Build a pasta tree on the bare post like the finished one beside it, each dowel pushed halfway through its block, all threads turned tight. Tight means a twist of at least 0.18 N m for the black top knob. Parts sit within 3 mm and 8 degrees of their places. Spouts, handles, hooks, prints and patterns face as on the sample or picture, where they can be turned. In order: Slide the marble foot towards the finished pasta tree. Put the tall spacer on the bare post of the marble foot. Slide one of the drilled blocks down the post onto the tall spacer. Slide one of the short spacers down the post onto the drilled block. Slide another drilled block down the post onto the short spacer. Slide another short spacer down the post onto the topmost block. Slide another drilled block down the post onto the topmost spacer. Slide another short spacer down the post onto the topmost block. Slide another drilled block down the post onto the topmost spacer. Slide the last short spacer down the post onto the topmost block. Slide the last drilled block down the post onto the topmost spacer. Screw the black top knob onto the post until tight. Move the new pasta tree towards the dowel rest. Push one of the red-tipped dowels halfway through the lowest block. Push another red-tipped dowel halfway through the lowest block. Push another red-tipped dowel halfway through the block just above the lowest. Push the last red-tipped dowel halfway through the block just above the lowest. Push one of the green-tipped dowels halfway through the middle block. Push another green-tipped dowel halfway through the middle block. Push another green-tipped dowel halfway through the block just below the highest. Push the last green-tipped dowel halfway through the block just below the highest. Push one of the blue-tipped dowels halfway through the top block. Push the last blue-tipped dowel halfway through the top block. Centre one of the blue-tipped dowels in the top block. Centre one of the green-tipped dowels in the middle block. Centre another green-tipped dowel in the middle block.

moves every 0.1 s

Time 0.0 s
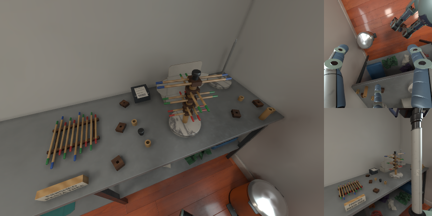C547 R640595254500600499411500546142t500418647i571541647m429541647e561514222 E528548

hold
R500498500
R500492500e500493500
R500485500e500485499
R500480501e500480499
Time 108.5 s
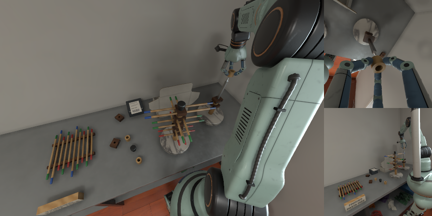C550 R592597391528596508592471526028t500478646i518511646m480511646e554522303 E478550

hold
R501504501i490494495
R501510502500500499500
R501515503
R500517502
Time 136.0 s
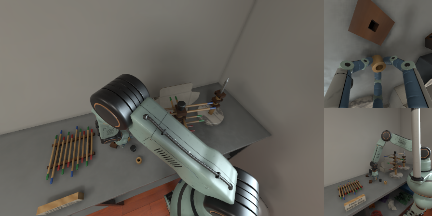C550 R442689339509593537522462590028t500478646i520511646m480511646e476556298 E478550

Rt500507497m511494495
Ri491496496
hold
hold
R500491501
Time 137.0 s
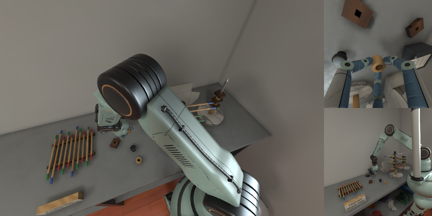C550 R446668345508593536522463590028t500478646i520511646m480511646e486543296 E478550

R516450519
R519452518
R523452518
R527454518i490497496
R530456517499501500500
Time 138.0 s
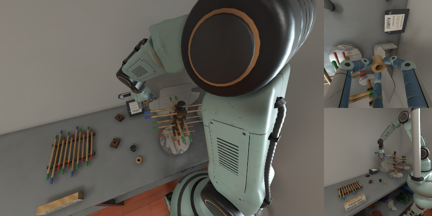C550 R479622363508594534523465591028t500478646i519511646m480511646e522518287 E478550

R547474513499500500500
R549477512
R551479513
R551481513
R552483514
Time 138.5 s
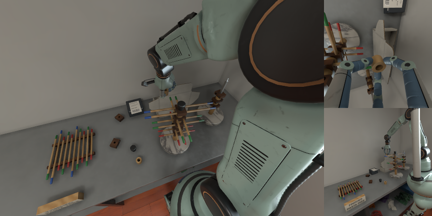C550 R506611370507594533523466591028t500478646i519511646m480511646e535513279 E478550

R552486514499501499500
R552487515
R553489516499500500500
R553490516
R553492516
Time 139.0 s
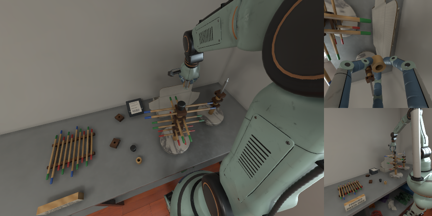C550 R535604378507595531523468592028t500478646i519511646m480511646e541512278 E478550

R554492516499500499500
R553493515
R554493514
R554493513
R554493512
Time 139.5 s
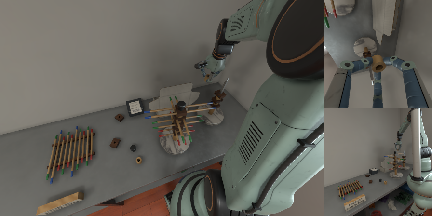C550 R565601386507595530523470592028t500478646i519511646m480511646e546514284 E478550

R554493512499500499500
R554493510
R552494508
R541495505
R527496504
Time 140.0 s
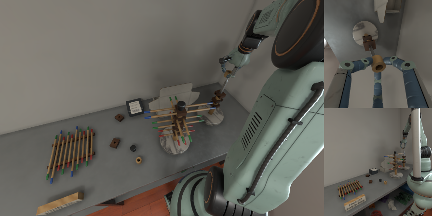C550 R590597390507596529523471593028t500478646i519511646m480511646e554517293 E478550

R514498502
R506499501
hold
hold
hold
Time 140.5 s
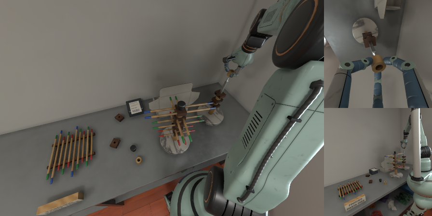C550 R593597390507596529523470593028t500478646i519511646m480511646e556518294 E478550

hold
hold
R500504500i491494496
R500511501500501500500
R500516501501501499500
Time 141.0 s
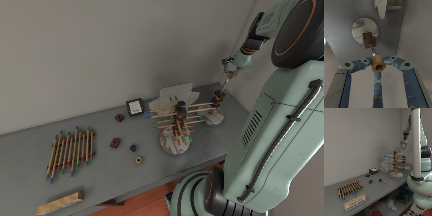C550 R593600391508595529523470592028t500478646i520511646m480511646e556518295 E478550

R500516501
R500515500
R500515500
R500517500
R500519500
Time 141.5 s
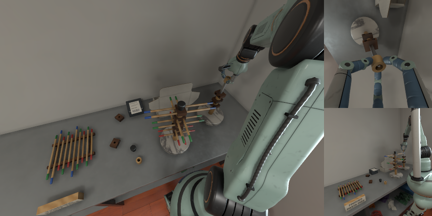C550 R593609391508595530523469592028t500478646i520510646m481511646e557519296 E478550

R500522500
R500525500
R500528500
R500528500
R500526500
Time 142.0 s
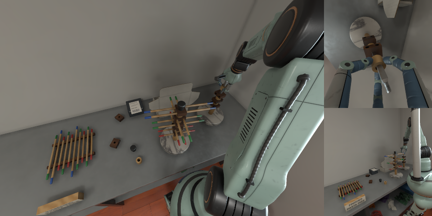C550 R593623391508595530523469592028t500478646i520510646m481511646e558522301 E478550

R500522500
R500518499
R500512499
R500508500
hold
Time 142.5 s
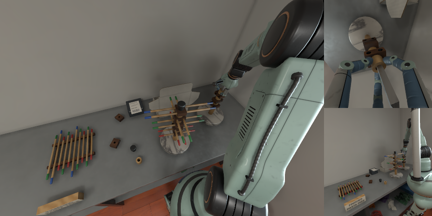C550 R593630391508595530523469592028t500479646i520510646m481511646e560524305 E478550

hold
Rt500505498i493497497m508495496
Rt500502499i497499499m503498499
Rt500499500i501501500m499500500
Rt500497500i503501500m497501500
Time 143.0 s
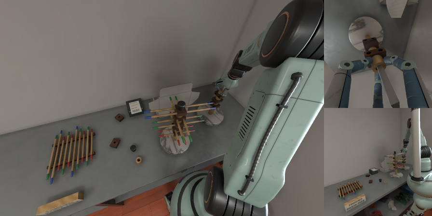C550 R593630391508595530523469592031t500478646i521511646m479512647e560524305 E478550

Rt500497500m498501500
hold
Rt500498500i501501500m499501500
Rt500498501m499501500
Rt500498501i501502501m499501500
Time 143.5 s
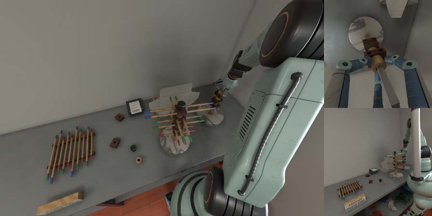C550 R593631391508595530523469592037t500474646i523512646m477513647e560524305 E478550

hold
Rt500499500
R500498499t500496500i503502500m496502500
R500491498
R499483494
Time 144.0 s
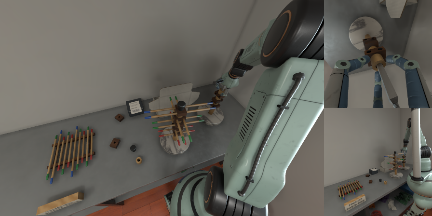C550 R593628390508595530523469592044t500470647i526515647m474515647e559523303 E478550

R496478486
R492476478t500494500i505503500m495503500
R481476474499500501500t500492500i507504500m493504500
R470477475498500501500t500493500i506504500
R459479481497500501500
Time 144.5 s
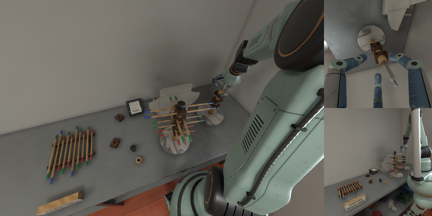C550 R583615378508596528524470593060t500462647i533519647m467519647e553516290 E478550

R453482487497500501500
R449484490496500501500
R448486492496500502500
R447489494496500502500
R447491497496500502500
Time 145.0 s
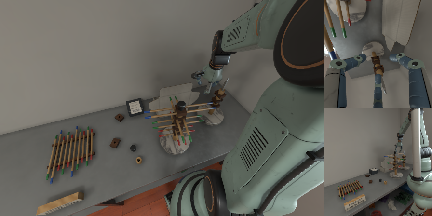C550 R555608373507597522524477594062t500461647i533519647m466520647e545512280 E478550

R447495500496500502500
R446498502496500502500
R446500502496500502500
R446502502497500502500
R446503499497500502500
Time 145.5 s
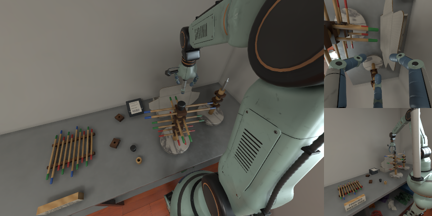C550 R526607373505599516525483595062t500461647i534519647m466520647e540514283 E478550

R447504497
R447505494
R448508491499500501500
R448510488
R449513487
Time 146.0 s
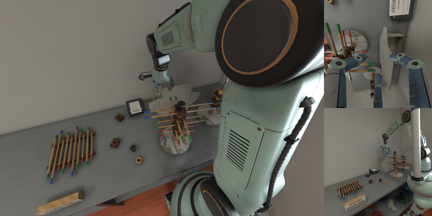C550 R497611369505599514525485596062t500461647i534519647m466520647e532516287 E478550

R452516484
R454519482
R456522482
R457526480
R459529480499500501500
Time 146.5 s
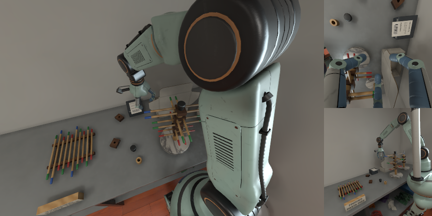C550 R473623358505599515525485596062t500461647i534519647m466520647e521519291 E478550

R462531479
R464533479
R465534478499500501500
R466535478
R467537478499500501500
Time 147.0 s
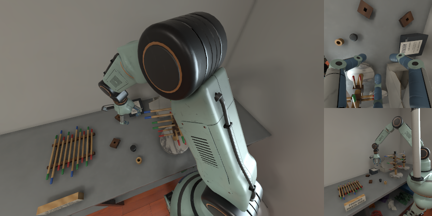C550 R453642347504599513526486596062t500461647i534519647m466520647e507527294 E478550

R468537479
R469537479499500501500
R469538478498500501500
R470538478
R470538479499499501500
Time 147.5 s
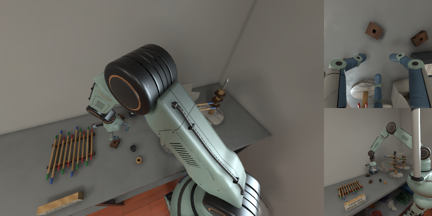C550 R436662335504599511526488596062t500461647i534519647m466520647e491539296 E478550

R469538478499499501500
R470537478498500501500
R471535479
R477527485499500502500
R484518489
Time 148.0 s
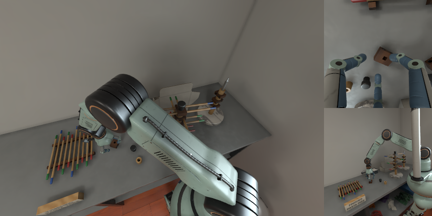C550 R422680324502600509526491596062t500461647i534519647m466520647e476554295 E478550

R492509494
R496504497
hold
hold
hold
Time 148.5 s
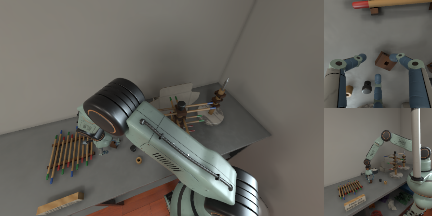C550 R420682323502600509525491596062t500461647i534519647m466520647e474556294 E478550

hold
hold
R501506501
R502511502499499499500
R502515502
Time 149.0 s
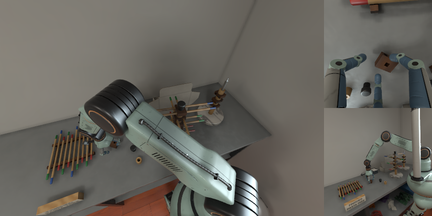C550 R421685324502600508525492597062t500461647i534519647m466520647e473558295 E478550

R501516501
R500515500
R500512500
R500507500
hold
